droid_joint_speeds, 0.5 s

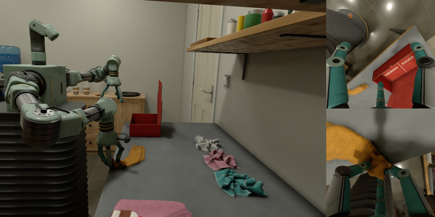R joints 67 58 -76 128 -139 107 -4, 396 -253 22, 7 6 -100, -79 -61 -9, 22, tips 0 -34 146, 10 6 147, -10 6 147. L joints 88 70 -63 131 -128 140 84, 338 330 199, 0 0 -100, 26 97 0, 142, tips 0 82 147, 71 -41 147, -71 -41 147. Torso joints 306. Base. Camera 526 -1142 443, 9 98 -20, 100 -9 4

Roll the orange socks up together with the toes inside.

[0.03, -0.03, -0.02, -0.03, 0.01, 0.04, -0.03, 0.86, 0.000, 0.005, -0.001, -0.005, -0.003, 0.000, 0.006, -0.003, 0.001, 0.00, 0.00, 0.00, 0.00, 0.00, 0.00, 0.00, 0.00, 0.000, 0.000, 0.000, 0.000, 0.000, 0.000, 0.000, 0.000, 0.000, 0.000, 0.000, 0.000, 0.000]
